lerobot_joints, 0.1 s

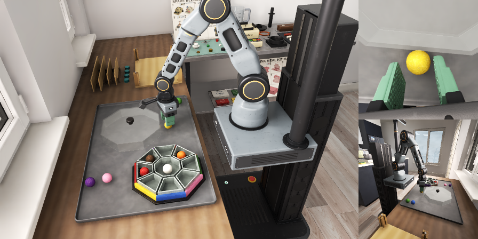R joints 16 21 131 0 28 -32, 383 -90 48, 0 0 -100, 28 -96 0, 40. Torso joints 434. Base. Camera 419 869 753, -7 -80 -59, -99 12 -5
{"j1.pos": 15.6, "j2.pos": 21.1, "j3.pos": 131.2, "j4.pos": 0.5, "j5.pos": 27.6, "j6.pos": -32.2, "grip.pos": 43, "t1.pos": 433.7, "forward.pos": 0.0, "left.pos": 0.0, "turn_left.pos": 0.0}

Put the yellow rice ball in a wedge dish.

{"j1.pos": 15.6, "j2.pos": 23.6, "j3.pos": 131.1, "j4.pos": 0.5, "j5.pos": 25.1, "j6.pos": -32.3, "grip.pos": 43, "t1.pos": 433.8, "forward.pos": 0.0, "left.pos": 0.0, "turn_left.pos": 0.0}
